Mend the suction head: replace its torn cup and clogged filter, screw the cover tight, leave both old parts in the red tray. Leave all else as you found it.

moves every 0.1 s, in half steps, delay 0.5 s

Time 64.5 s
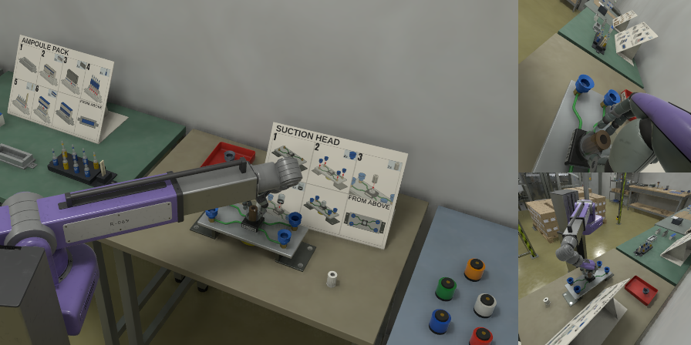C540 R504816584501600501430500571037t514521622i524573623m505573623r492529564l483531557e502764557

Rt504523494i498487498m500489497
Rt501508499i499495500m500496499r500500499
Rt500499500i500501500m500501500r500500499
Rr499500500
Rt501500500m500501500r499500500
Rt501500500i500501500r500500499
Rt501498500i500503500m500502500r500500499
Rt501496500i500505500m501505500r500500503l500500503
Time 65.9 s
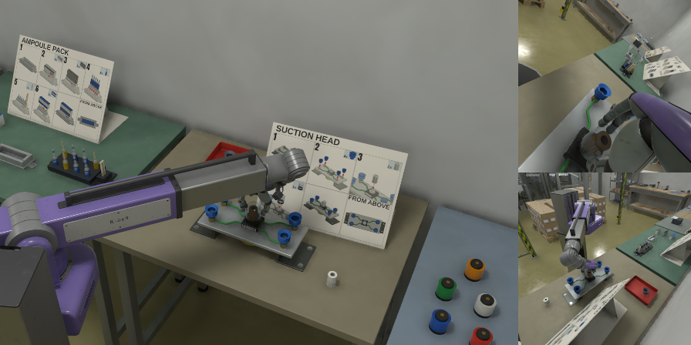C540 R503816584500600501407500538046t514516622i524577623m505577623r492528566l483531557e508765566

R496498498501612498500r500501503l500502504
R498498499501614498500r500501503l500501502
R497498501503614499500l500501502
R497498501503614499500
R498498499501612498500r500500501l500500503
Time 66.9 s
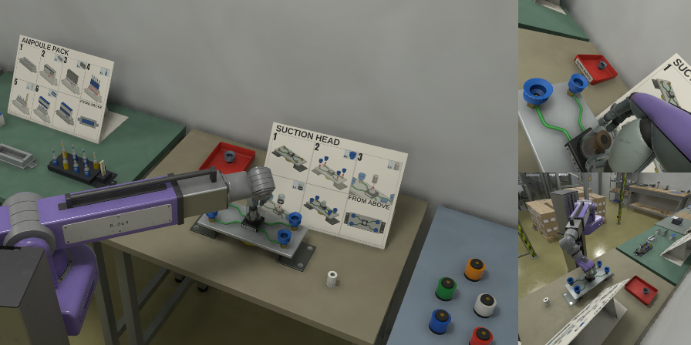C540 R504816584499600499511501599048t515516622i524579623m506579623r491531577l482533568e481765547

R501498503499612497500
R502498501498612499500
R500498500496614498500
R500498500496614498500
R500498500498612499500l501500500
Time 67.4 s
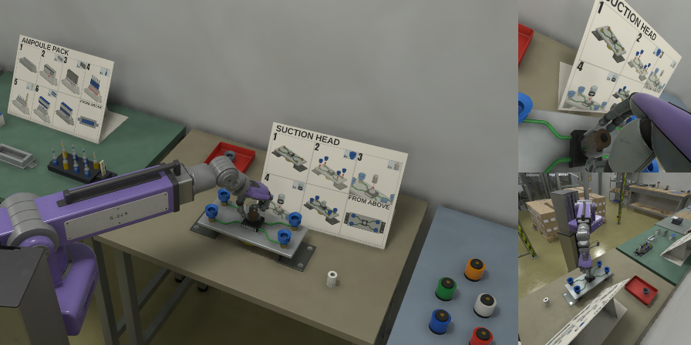C540 R503816583499600500585501553048t515516622i524579623m506579623r491531578l482532570e459764555

R502498501498614499500
R500498500497614501500
R500498500496614503500
R500498500498604504500
R502498501499568502500
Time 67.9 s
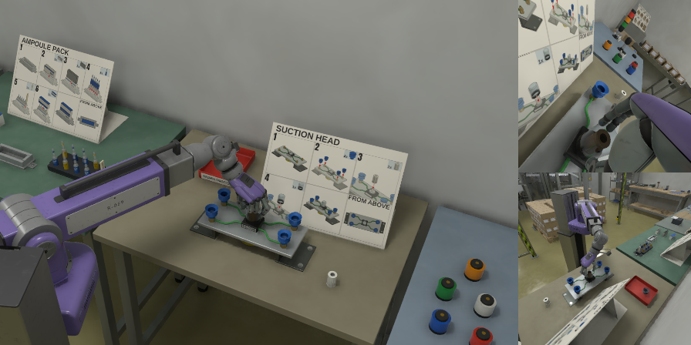C540 R503816584500600501586501449048t515516622i524579623m506579623r491531579l481532571e459764578

R500498500499528502500
hold
hold
hold
Rt500503500i500496500m500496500
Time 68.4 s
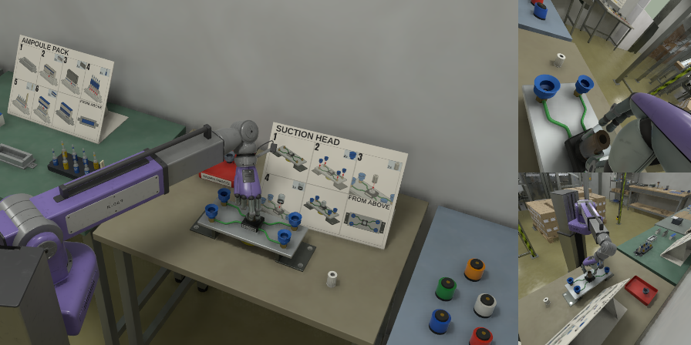C540 R503816584501600501505501400048t515516622i524579623m506579623r491531578l482532570e479765595

Rt500504500i500495500m500494500
Rt500504500i500495500m500494500
Ri500495500m500494500
Rt500503499i500497500m500496499r500500499
Rt501513497i499492499m500492497r500499496l501500497
Rt502523494i499488498m500488496l501499496
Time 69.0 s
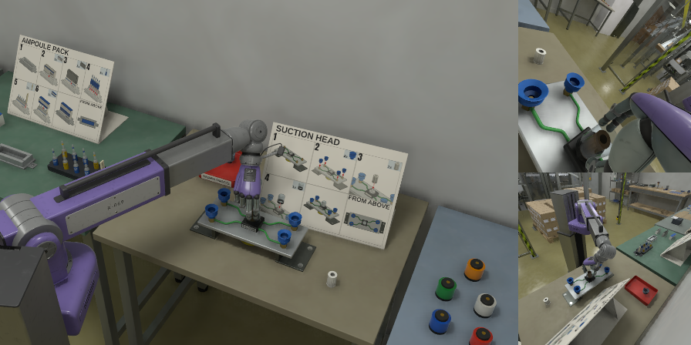C540 R503816584500600500493500400047t515517622i524578623m506578623r491531579l482532570e482765596

Rt502525493i498486498m500487496r500499496l502499496
R500498500500476500500t502526492i498485497m500485495r500499496l502499496
R500498500500434500500r500499496l502500496
R498498499500400500500r500499496l501499496
R498498499501390498500t503525492r500499496l501499496
R498498499501386498500
R497498501499386497500r500499496l500500497
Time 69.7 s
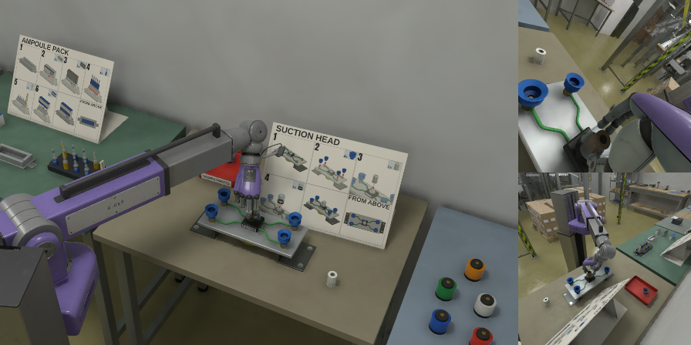C540 R503816584500600500494500400038t515521622i524573623m506573623r492530575l483531566e482765596

R497498501499388497500
R497498501501388498500r500499496
R498498499503386499500
R497498501503386499500t503525492r500500497l500501499
R496498500501388498500
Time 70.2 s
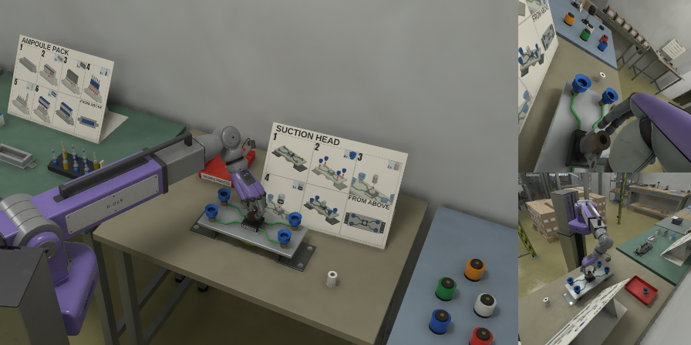C540 R504816584499600500573501432037t515520622i524573623m506573623r492529570l484530560e464764585

R496498498503388499500
R496498498503388499500i498484497m499484495r500501498
R498498499503386499500
R498498499502388501500
R498498499502386501500
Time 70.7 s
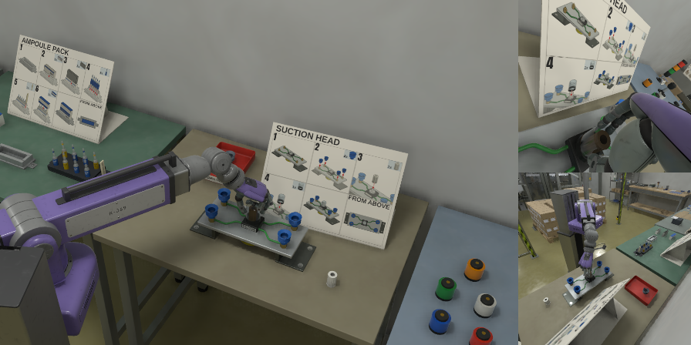C540 R504815584499600499597501525037t515521622i524573623m506573623r492528566l483531557e456764562

R498498499502386501500
R496498498501386503500
R498498499501386503500
R498498499501388503500
R498498499499388502500
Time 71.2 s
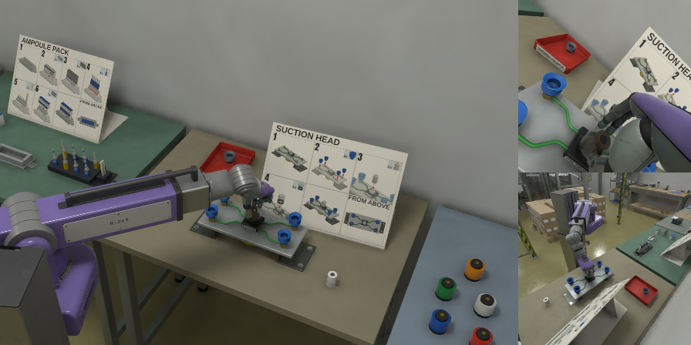C540 R504815584501600499532501595037t515521622i523573623m505573623r492529565l483531557e472764548

R498498499497386501500
R498498499499412502500
R498498499498454504500
hold
hold
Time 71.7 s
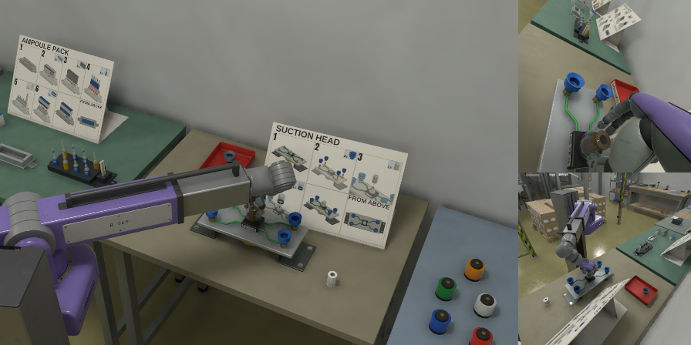C540 R504815584501600501437500578037t515521622i523573623m505573623r492529565l483531557e498764553

R499498497500500500500t501519495i499489498m501489497
Rt500507499i500496500m500496499
Rt500499500i500501500m499500500r500500501
Rm499500500r500500501
R498498499t501499500i500501500m500501500r500500499
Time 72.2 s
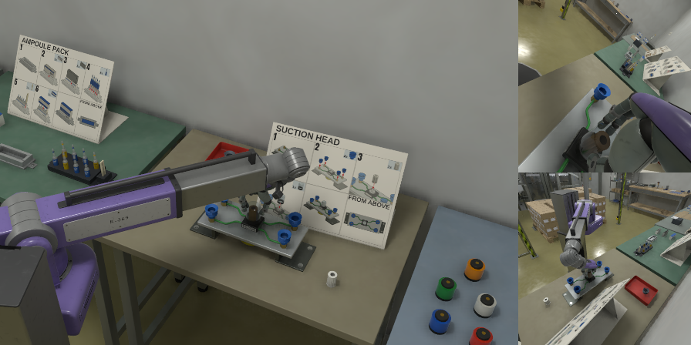C540 R504815584500600500407500538037t515520622i523573623m505572623r492529565l483531557e508764566

Rr500500499
Rt501497500i500503500m501502500
Rt500496500i500503500m500504500
Rt500497500m500504499
Rt500499500r500500503l500500503
R498500499500508500500t500501500m501501500r499501507l500500504
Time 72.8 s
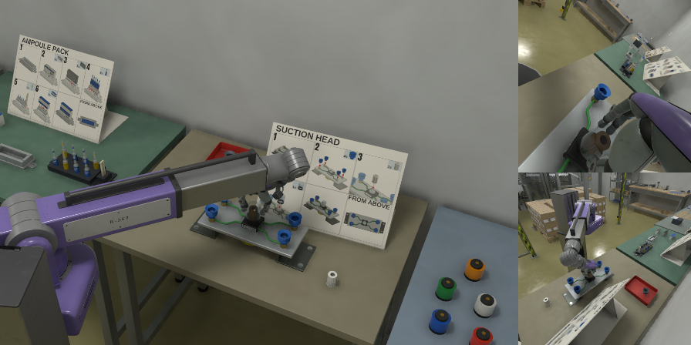C540 R504815584500600500407500538042t515518622i524575623m505575623r492529565l483531557e508764566

R498500499500544500500m501500500r499501505l499500509
R498498499500584500500l500500505
R498498499500606500500r500501503l500500506
R498498499501612498500r500501503l500500505
R498498499501614498500r500501503
R496498500501614498500r500501503l500501502
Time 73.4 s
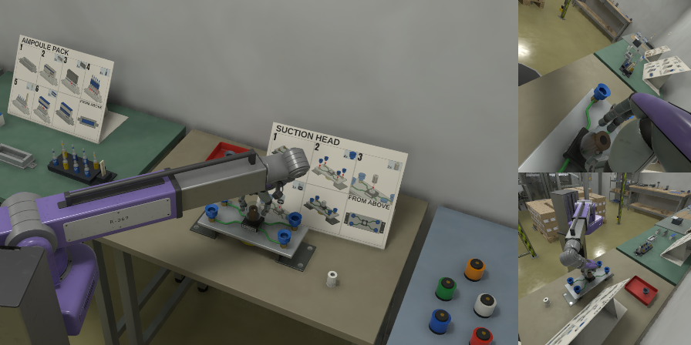C540 R504815584500600500408500540049t515515622i524578623m505579623r492529568l483531559e508764566

R498498499501614498500l500501502
R498498499502614496500r500500502
R497498501502614496500l500501502
R497498501501612498500
R497498501501612498500
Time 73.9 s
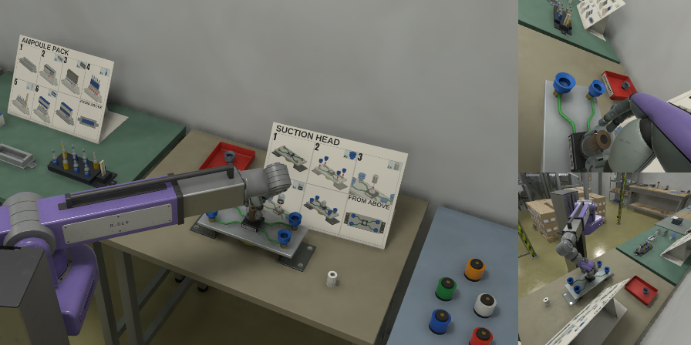C540 R504815584500600499471501596048t515516622i524578623m506579623r492531575l482531568e492764550

R497498501499614497500
R499498502499612497500
R501498503497612496500
R500498500497612496500
R500498500497614496500
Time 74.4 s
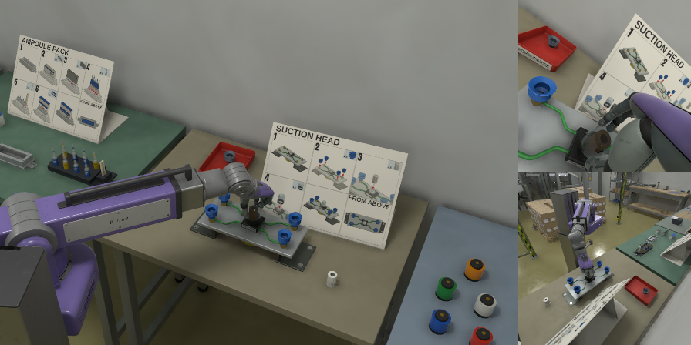C540 R503815584499600500565501576048t515516622i524578623m506579623r492531578l482532570e466764549

R500498500498614499500
R502498501497614501500
R502498501497614501500
R500498500497612501500
R500498500497614501500
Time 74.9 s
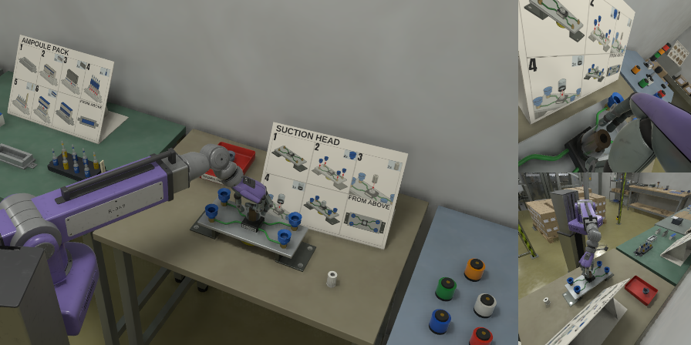C540 R503815584499600501600501496048t515516622i524578623m506579623r492531578l482532570e456764568

R500498500499606502500
R500498500498570504500
hold
hold
hold
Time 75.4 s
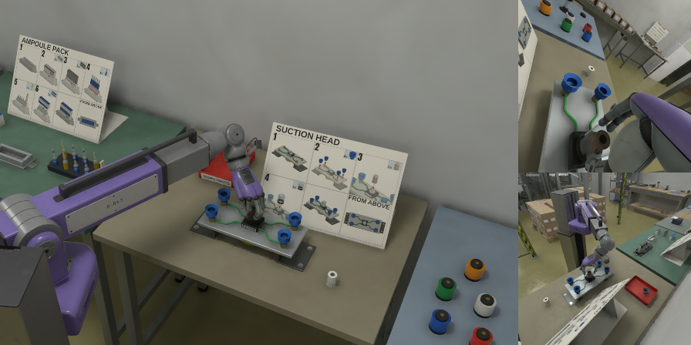C540 R503815584501600501542501409048t515516622i524578623m506579623r492531578l482532570e469764590

R500498500500500500500
Rt500503500i500496500m500497500
Rt500505500i500495500m500495500
Ri500494500
Ri500495500m500496500
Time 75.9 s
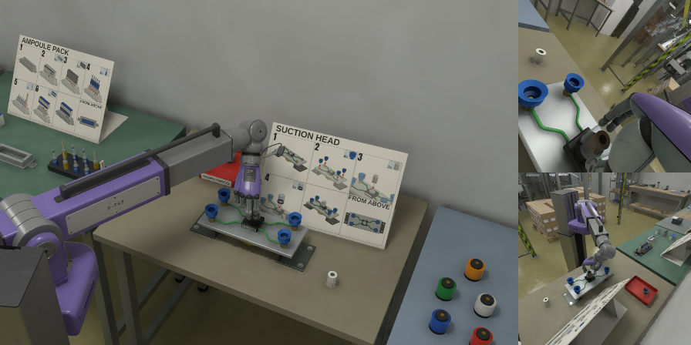C540 R503815584500600500493500400048t515516622i524578623m506579623r492531578l482532570e482764596

Rt500498500i500498500m500495500
Rt500508498i499493499m500496499r500500498l501500500
Rt501519495i499488498m500493498r500499496l501499497
Rt502527492i498485497m500489496l502499496
R498498499500476500500r500499496
R498498499500434500500t502526492i498483497m500487496r500499496l502500496
R498498499500402500500r500499496l501499496
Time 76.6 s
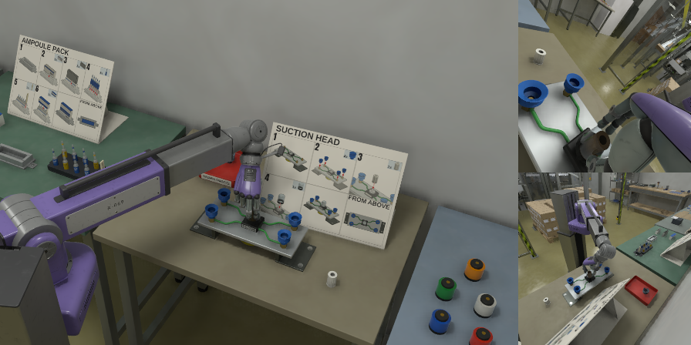C540 R504815584500600500493500400041t515518622i524574623m506574623r492531578l482532570e483764596

R497498501501390498500r500499496l501499496
R497498501501386498500i498484497r500499496l501499496
R497498501501386498500t503526492r500499496
R497498501501386498500r500499496l500500498
R497498501501388498500r500499496l500501498
R496500498501388498500
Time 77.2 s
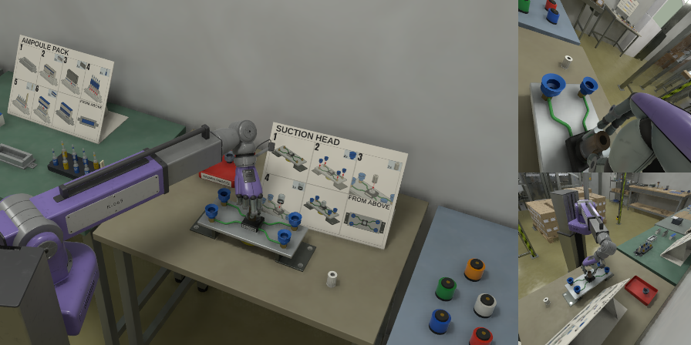C540 R504815584499600500522500402037t515520622i524572623m506572622r492530573l483531564e473764592

R496500500501386498500
R496498500503388499500r500501498l500501499
R496498498503388499500
R496500498503388499500
R498500499502388501500i498483496r499500498
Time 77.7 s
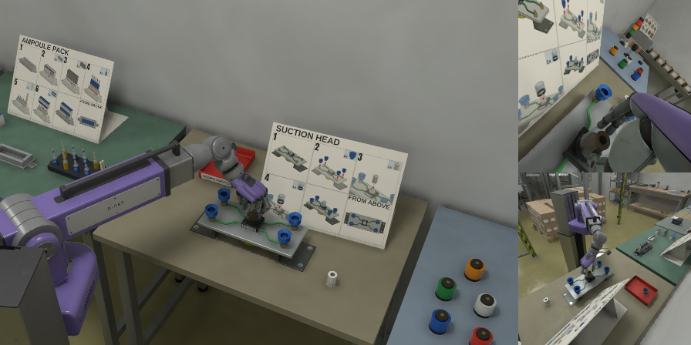C540 R504815584499600500597501475037t515521622i524573623m506573623r492528567l483530559e457764572

R498498499502388501500
R498498499502386501500
R496498498502386501500
R498498499501386503500
R498498499501386503500
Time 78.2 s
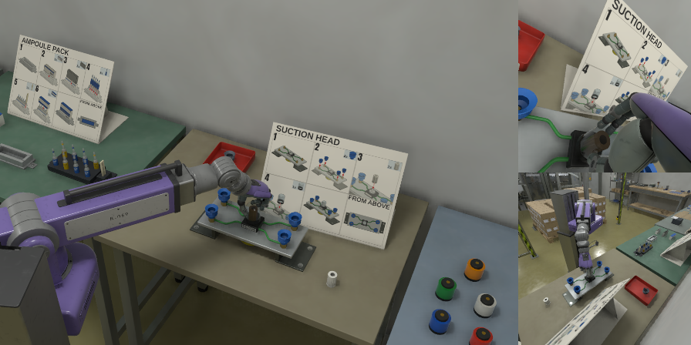C540 R504815584500600499573501568037t515521622i524573623m506573623r492529565l483531557e463764551

R498498499501386503500
R498498499499386502500
R498498499499388502500
R498498499498412504500
R498498499498454504500
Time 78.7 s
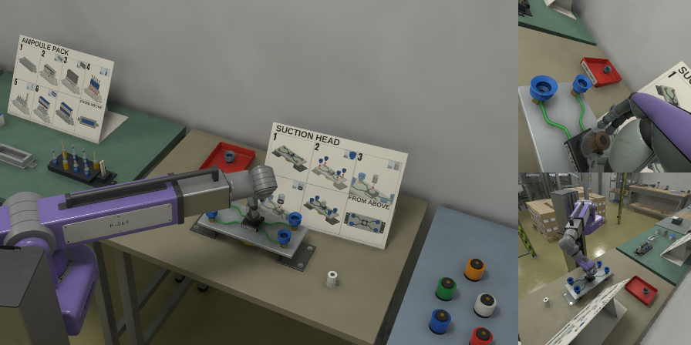C540 R504815584502600500493500600037t515521622i524573623m506573623r492528564l483531556e488764548

hold
hold
hold
Rt501513497i499492499m500493498r500500499
Rt501500500i500499500m500499500r500501500
